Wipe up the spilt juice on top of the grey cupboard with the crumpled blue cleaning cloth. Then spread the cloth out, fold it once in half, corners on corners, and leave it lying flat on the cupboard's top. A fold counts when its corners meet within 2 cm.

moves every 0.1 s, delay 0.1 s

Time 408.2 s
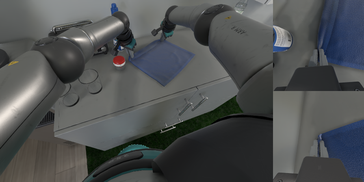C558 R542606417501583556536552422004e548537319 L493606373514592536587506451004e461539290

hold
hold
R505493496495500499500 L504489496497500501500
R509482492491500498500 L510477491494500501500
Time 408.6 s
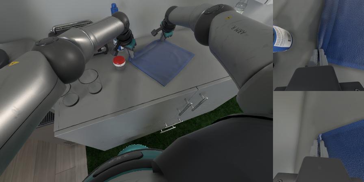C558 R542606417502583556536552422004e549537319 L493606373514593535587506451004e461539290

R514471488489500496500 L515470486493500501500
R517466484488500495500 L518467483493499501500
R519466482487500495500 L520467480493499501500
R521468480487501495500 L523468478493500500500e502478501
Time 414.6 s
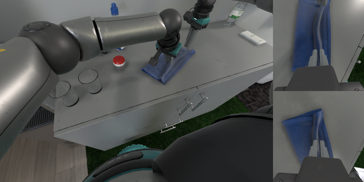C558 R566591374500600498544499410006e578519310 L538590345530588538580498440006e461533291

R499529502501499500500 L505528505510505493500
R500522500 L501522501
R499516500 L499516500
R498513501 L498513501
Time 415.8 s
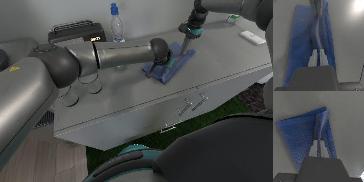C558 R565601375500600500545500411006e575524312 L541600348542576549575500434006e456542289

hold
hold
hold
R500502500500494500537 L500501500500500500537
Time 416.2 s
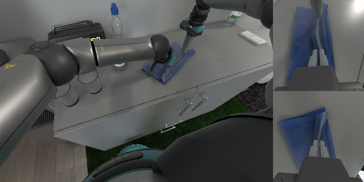C558 R565599375500600500546500411006e576522312 L541598348542577549575500434006e456540289

R501503499500488500500 L501502500
R501503499500487500500 L501503499
R501502499500489500500 L501502499499500500500
R500501500500493500500
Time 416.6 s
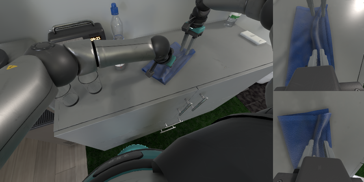C558 R566600375500600500557500418027e576523311 L541599348542577549575500434007e456541289

R500501500 L500502500
R500507500 L500507500e502500500
R500513500 L500513500
R500515500 L500514500
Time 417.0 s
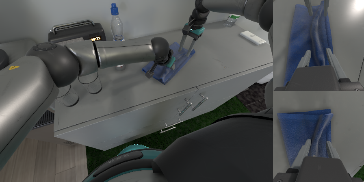C558 R566602375500600500562500422043e576524312 L541601348542577548576500434043e457541289

R500513500 L500513500
R500511500 L500511500
R500509500 L500510500
R500506499 L500506500
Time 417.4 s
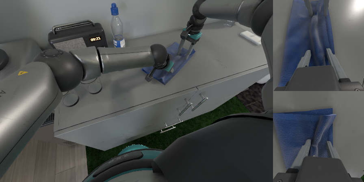C558 R566608375500600500562500421043e575527312 L541607348542577548575500434043e458544288

hold
R500503499500500500500 L500501500500500500500
hold
hold
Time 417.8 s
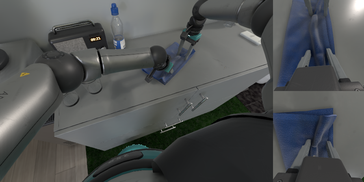C558 R566608375500600501562501421043e575527312 L541607348542577548575500434043e458545288

R500502500499500500507 L499501500500500500506
R499502501499500500513 L498501501500500500513
R498502502 L497501502
R498502502500500500508 L498501502500500500507
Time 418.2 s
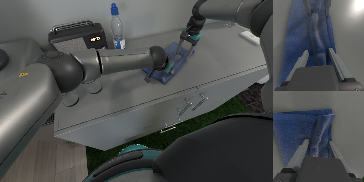C558 R566608375500600500562500421055e575527312 L541607348543576548575500434056e457545288

R499502502 L498501502
R499502502500500500507 L498501501500500500507
R499502503 L497501501
R498502502 L497501501
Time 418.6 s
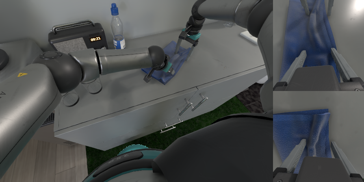C558 R565608376500600501562501421069e574528313 L540607349543576549575500434069e457545288

R499502501
L499501501
hold
hold
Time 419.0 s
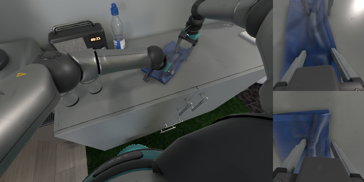C558 R565608377500600501562501421069e573528313 L540607349543576549575500434069e456545288

R500492501e499492501 L500491501
R499483500499499500463 L499482500499500501490
R495481498499497500500 L497481494496499503490
R491485495500494499500 L496485486494498505468
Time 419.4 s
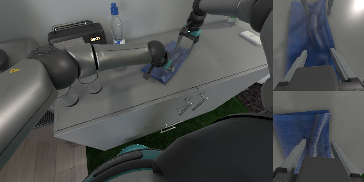C558 R564603376499600500563500422064e573525313 L539602348542577548576500435060e455543289

R486491494500493500500 L495491481493498506500
R483496492500494500500 L494496478494498505500e496488502
R482498492500495500500 L493499478495499504500
R484499493500495500500 L494500480496499503500
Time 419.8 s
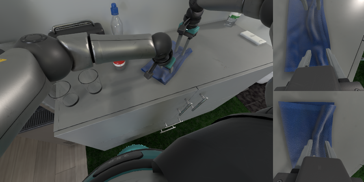C558 R558600373500600500570500428032e576522312 L537599340534584541577500437036e454537290

R490499496 L496501488497499502500
hold
L500500500
hold
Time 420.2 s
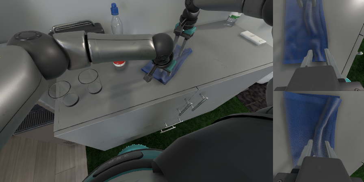C558 R554600372500600500572500431032e576521312 L535599336532587539578499438032e453536290

hold
hold
R499507500500500500505 L499507503500501500503
R498514501 L497513506
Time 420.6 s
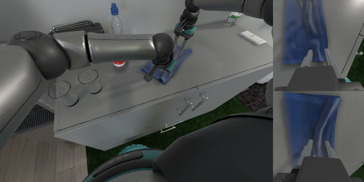C558 R554600372500600500572500431034e576521312 L535599336532587539578499437032e453536290

R498515501 L497515505500500501500
R499513500 L499513502
R500512500 L500511500
R500511500 L500510500
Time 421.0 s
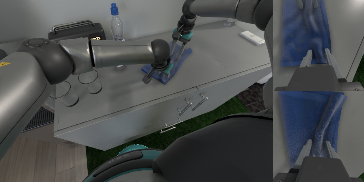C558 R554606372500600500572500431037e574524313 L534605337531587539578500437035e454539290

R500506500 L500507500
L500503500500500500497
R500503500 L500501500500500500496
hold
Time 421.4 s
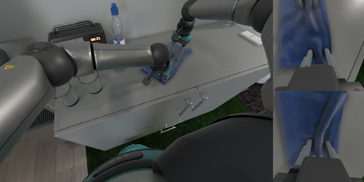C558 R554608372500600500572500431037e574525313 L534607337531587539578500437033e454541289

L499501501500500500503
hold
hold
L500501500
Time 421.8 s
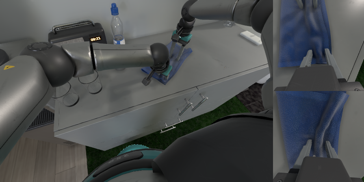C558 R554608372500600500572500431037e574525313 L534607338531587539578500437034e454541289

hold
R500503500500500500508 L500501500500500500506
hold
L499502501
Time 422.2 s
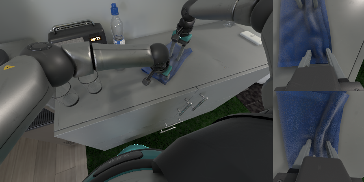C558 R554608372500600500572500431044e574525313 L534607337532587539578500437040e454541289

hold
R501502500499500500509 L500501501500500500507
L500501502
R500503501500500499509 L500501502500500500507
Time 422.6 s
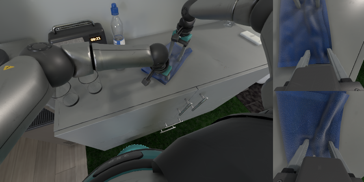C558 R554608373500600500572500431053e574525313 L534607338532586539578500437047e454541289

hold
R499502500500500500500 L499501500
R500502500
R501501501 L500500501
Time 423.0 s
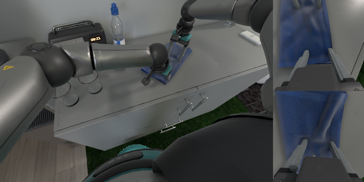C558 R554608373500600500572500431062e573525313 L534607338532586539577500437053e454541289

R501493501 L500493501
R501484501500501500490 L500484501
R504482502500505500490 L500477499
R508485504500509500471 L500475496e496483503
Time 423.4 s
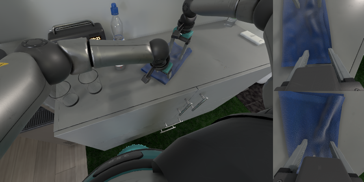C558 R554604373500600500571500430057e574524313 L534603338532586539578500437054e453539290

R514491508500512500500 L498479492
R520495512500513500500 L497484489
R523498513499511500500 L496489487
R523499513499509500500 L496492488
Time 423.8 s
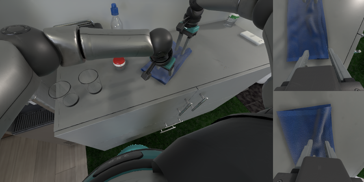C558 R560600376500600500559500419032e573523313 L533595335532586539578500437054e450534290

R520500512500508500500 L497496489
R518501510500506500500 L497498490
R511501505 L498499494
hold
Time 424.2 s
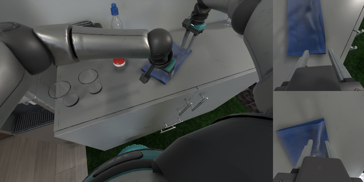C558 R570600382500600500549500413032e566528316 L531593329532586539577500437054e447533290

hold
R503503505505501491500
R505506510509501484500e511486496
R504510507508500486500
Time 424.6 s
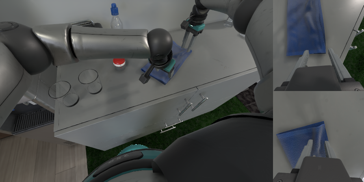C558 R570601383508600504548500412032e567527316 L531593329532586539578500437054e447532290

R502513504505500492500
R501515502
R501514500501500499500
R500509500
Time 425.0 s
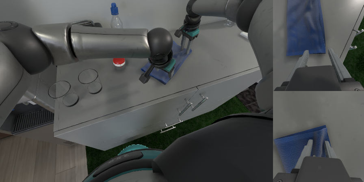C558 R572606385518598510548500412032e567526316 L531592329532586539577500437054e447532290

hold
hold
hold
R500502500500500500508 L495492493497499502517
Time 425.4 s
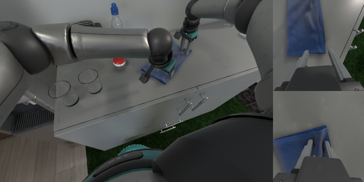C558 R572607385519598511548500412032e567527316 L531592329532586539577500437054e447532290

R500502501499500500515 L490484485495498503500
R500501502 L487480481495497504500
R500502502500500500512 L486479480494497505500
L486477480493497505500
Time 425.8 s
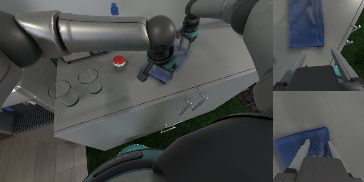C558 R572607386519598510548500412051e566528316 L527586323526590534580500439071e445528290

R501502501 L486478480493498504500e495479499
R501502502 L485478480494498504500e493480498
R502500502 L486477480494497504500
R502490501 L486478479493497505500
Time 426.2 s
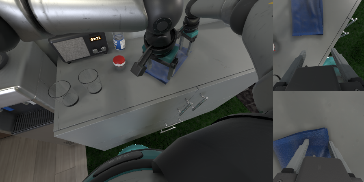C558 R572607386519598511548500412054e566528316 L520575314519594527582500442071e442519290

R501479500499500500516 L486479480493498505500
R500469498499501502500 L488481482494498504500
R500464495498501504500 L490484485496498503500
R503459486498502505500e522472490 L494491492497499502500
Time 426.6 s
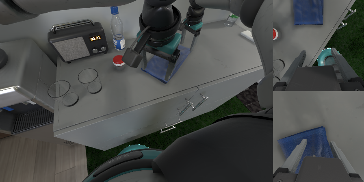C558 R572597386517598509547500412069e568523316 L515566306512597519584500445071e440513289

R504457477497503506500 L498497498
R507459468497504506500
R509465462497503506500
R510470458497503506500
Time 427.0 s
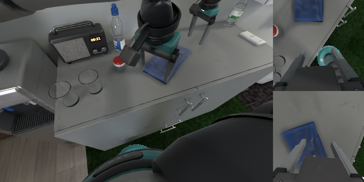C558 R573582376510599505544501410070e580513308 L513566304511598517584500446071e440512289

R510476458497503505500
R508483465497502504500
R506489474
R503495487498501501500
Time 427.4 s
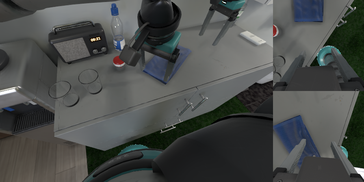C558 R577572359502600502541501409070e596513295 L514566304511598517584500446071e440512289

R501499496
hold
R500500500500500500500
hold
